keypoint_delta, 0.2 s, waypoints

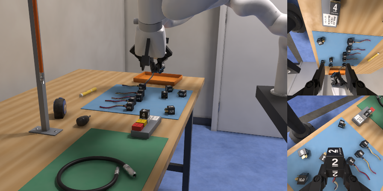R 58 276 1296, 15 80 -57, -87 -17 -46, 29. L 27 210 1039, 3 90 44, -98 -5 18, 48. Camera 415, 0 30 95, 100 0 0

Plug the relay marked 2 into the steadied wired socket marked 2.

R497502499477510512531519534 L486533471506510482505508473
